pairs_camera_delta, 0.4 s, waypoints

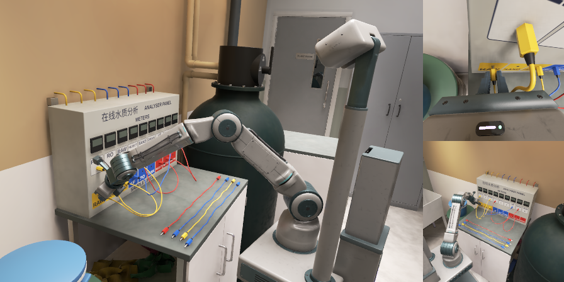R -400 202 1081, -53 53 66, 39 -53 75, 14. Base. Camera 605, 7 -96 -28

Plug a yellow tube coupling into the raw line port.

position x=-25 y=-7 z=+16 rotation rx=+1.6 ry=-1.4 rz=+0.6 grip=-14 | base forward=-1 left=+0 turn_left=+0.1
